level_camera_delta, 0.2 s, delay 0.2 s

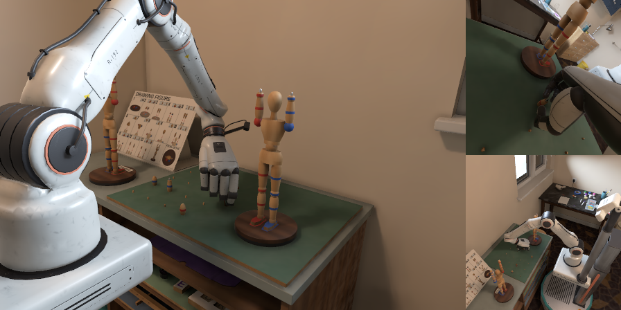R -6 413 893, 1 100 0, 24 0 -97, 11, tips 25 43 155, 25 90 156, 9 62 105, -14 57 93, -30 56 84. Base. Camera 435, 1 29 96, 100 -4 0

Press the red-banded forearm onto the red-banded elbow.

R500500500500500500491t500505500i500493500m500500500r500500499l500500500 B500500500
